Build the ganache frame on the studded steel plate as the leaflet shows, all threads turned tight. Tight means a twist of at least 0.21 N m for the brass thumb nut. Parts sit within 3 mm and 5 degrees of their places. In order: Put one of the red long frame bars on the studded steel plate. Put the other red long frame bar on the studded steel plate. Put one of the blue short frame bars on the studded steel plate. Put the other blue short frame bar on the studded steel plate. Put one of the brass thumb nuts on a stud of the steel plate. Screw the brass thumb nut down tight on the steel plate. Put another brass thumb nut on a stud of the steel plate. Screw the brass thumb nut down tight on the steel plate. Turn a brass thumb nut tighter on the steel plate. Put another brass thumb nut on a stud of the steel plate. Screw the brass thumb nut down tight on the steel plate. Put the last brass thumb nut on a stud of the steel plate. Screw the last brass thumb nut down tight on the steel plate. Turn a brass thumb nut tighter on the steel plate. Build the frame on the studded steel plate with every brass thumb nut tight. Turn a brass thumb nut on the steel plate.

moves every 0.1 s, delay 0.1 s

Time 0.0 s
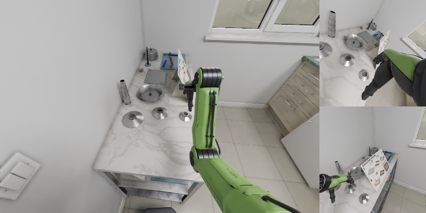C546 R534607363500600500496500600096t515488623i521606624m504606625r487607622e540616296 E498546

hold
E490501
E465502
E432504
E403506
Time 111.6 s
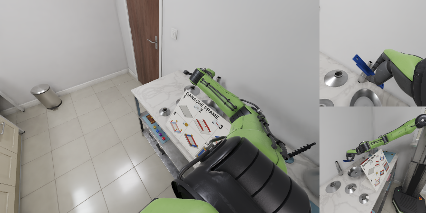C549 R574626418521590538566458562006t515532624i515562626m507545562r490543556e581595316 E462548

R537512508499486488500
R537512505498486489500
R537513501497486489500
R537514497496486489500
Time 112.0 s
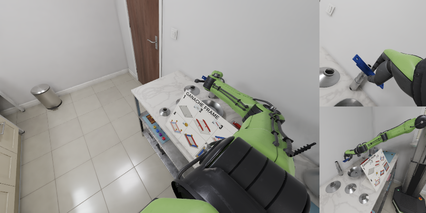C549 R591632422528587542544450575006t515532624i515562626m507545562r490543556e588589313 E462548

R535516492494486489500
R533518487492487490500
R526520484491487491500
R519521483491486492500
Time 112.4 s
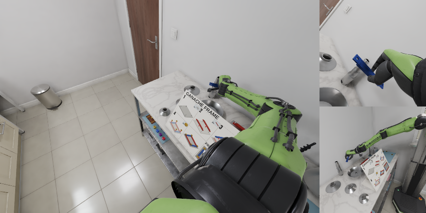C549 R606639419533585540519452586006t515532624i515562626m507545562r490543556e594582310 E462548

R514522481491486493500
R511521480490486494500
R508521479490486495500t502517494i503483494
R506521478490486495500
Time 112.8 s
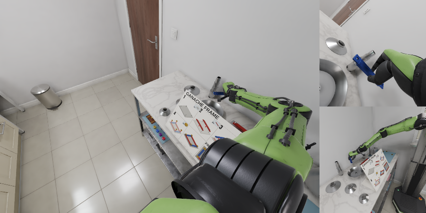C549 R613649411534587535495464593006t515532624i515562626m507545562r490543556e597579308 E462548

R505521476490485496500
R504520474490485496500
R504519473490485497500
R503518472490485497500
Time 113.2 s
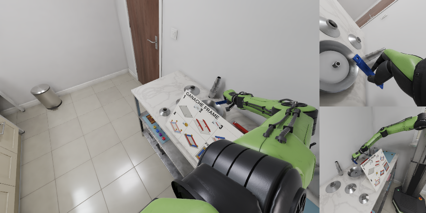C549 R616658401533589530472479594006t516532624i515562626m507545562r490543556e599578305 E462548

R503517469490485498500
R503516467490485498500
R504516465490485499500
R505515463489485499500
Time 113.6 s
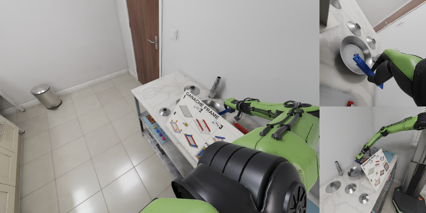C549 R617666388530592524450493587006t516532624i515562626m507545562r490543556e601577303 E462548

R506515459489486499500
R505515460490489499500
R503515473495498499500
R500514490499506498500
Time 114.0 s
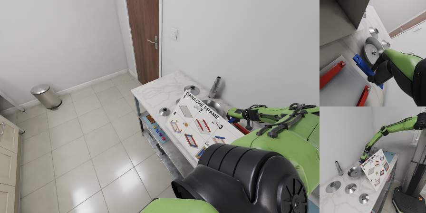C549 R619674371528595516434507575006t516532624i515562626m507545562r490543556e603575300 E462548

R498510499501508497500
R498507501502506497500
R499503500
hold
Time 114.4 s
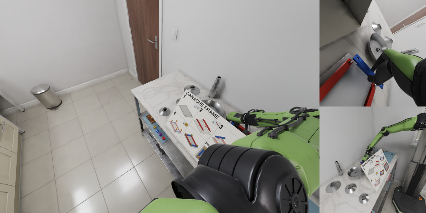C549 R620678368532594514441508580006t516532624i515562626m507545562r490543556e604577297 E462548

R500499499500501500500
hold
R499499501500500500500
hold
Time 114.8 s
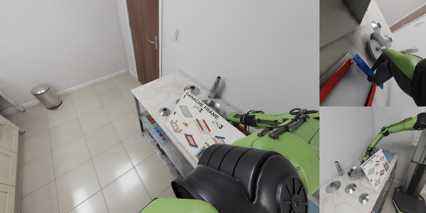C549 R620679368533594514442508581006t516532624i515562626m507545562r490543556e604577297 E462548

R500499500
R501501499501500501500
R501503499502499502500
R501504499503499502500
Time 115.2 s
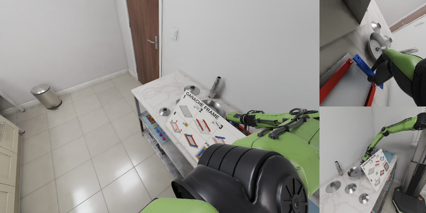C549 R620679368532594514442507581006t516532624i515562626m507545562r490543556e604578297 E462548

R500504499503499502500
R500503500
R500502500501500500500
hold
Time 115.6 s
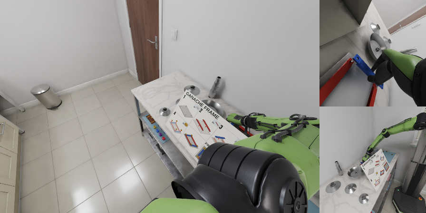C549 R620680368529594518441503580006t516532624i515562626m507545562r490543556e603582295 E462548

hold
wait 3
R498499501
hold
hold
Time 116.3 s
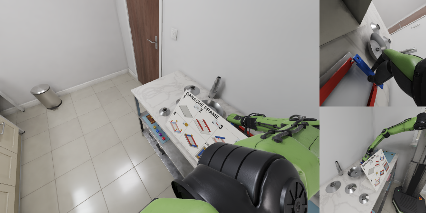C549 R620681369530594518441503581006t516532624i515562626m507545562r490543556e603582295 E462548

hold
R500501499
R501502499501500500500
R501503499
R500504500502500500500
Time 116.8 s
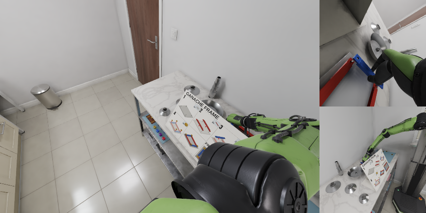C549 R620681368530594519441503581006t516532624i515562626m507545562r490543556e603583294 E462548

R500504500502500500500
R500504499502500501500
R499504500502500500500
R500505499502500500500
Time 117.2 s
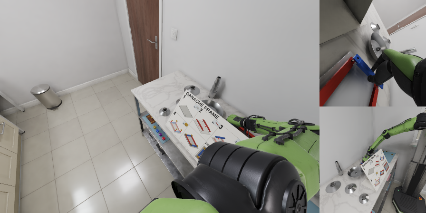C549 R620683368529593521441500581006t516532624i515562626m507545562r490543556e603586293 E462548

R499505500502500500500
R499505500502500500500
R500505500502500500500
R500505500502500500500
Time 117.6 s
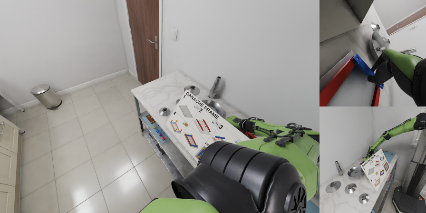C549 R620685368529593524441498581006t516532624i515562626m507545562r490543556e601590292 E462548

R499504500502500500500
R499504500502500500500
R500503500
R500502500501500500500
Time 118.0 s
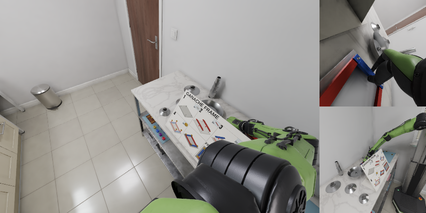C549 R620687369529592527441495580006t516532624i515562626m507545562r490543556e600593291 E462548

hold
R499501499
R499501500
R500501500
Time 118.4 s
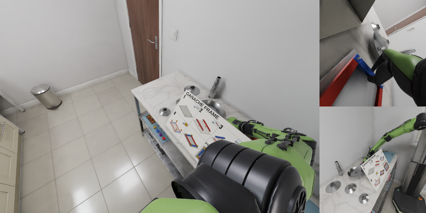C549 R620688369529592528441495580006t515532624i515562626m507545562r490543556e600594291 E462548

hold
R499501500
R500500500
hold
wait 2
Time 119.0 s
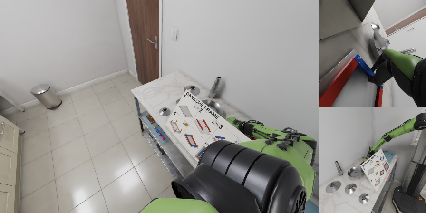C549 R620688369529592527441495580006t515532624i515562626m507545562r490543556e600594291 E462548

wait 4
Rt502512497i502488497
Rt500503499i500497499
Rt500499500i500501500
Rt500498500i500502500
Rt500496500i500503500
